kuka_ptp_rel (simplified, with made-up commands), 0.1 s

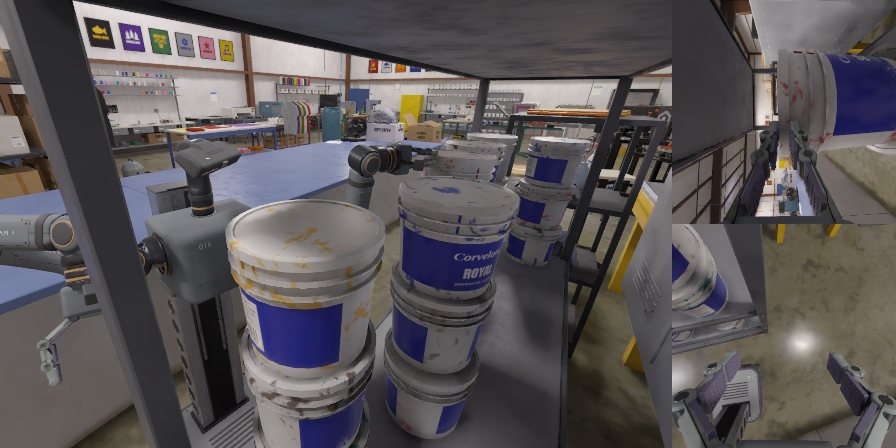R joints 31 121 135 109 -79 -136, 387 -329 1134, 43 -16 -89, -11 -99 12, 106. L joints 73 8 98 -67 -92 -80, 503 478 1398, 25 97 -5, 0 -5 -100, 12. Torso joints 632. Camera 922 -334 1557, -64 66 -39, 72 70 1

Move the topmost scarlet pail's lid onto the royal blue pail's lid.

L: PTP_REL {A1 0.13, A2 0.08, A3 -0.13, A4 0.09, A5 0.00, A6 0.00}
L: GRIP(0.6)
